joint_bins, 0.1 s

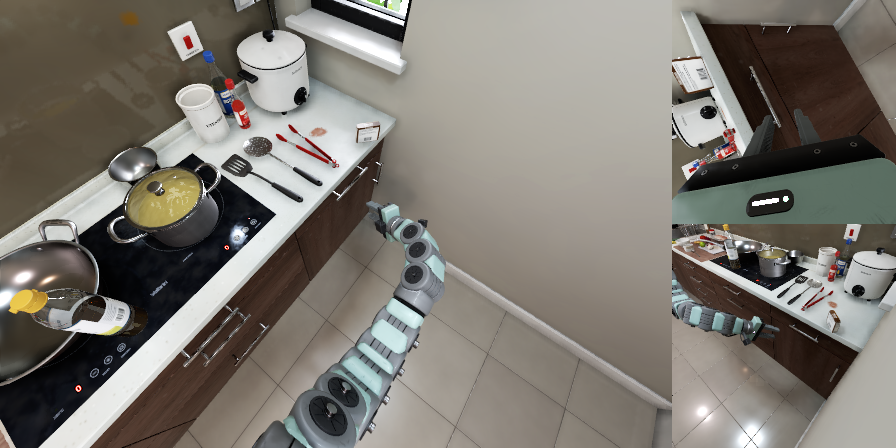R joints -6 9 7 19 60 -25 28, 720 228 806, 35 74 -58, -25 -52 -81, 36. Torso joints 268. Base. Camera 271 40 1578, 38 29 -88, 61 -79 0

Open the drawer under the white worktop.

128 128 128 128 128 128 127 84 128 130 126 129
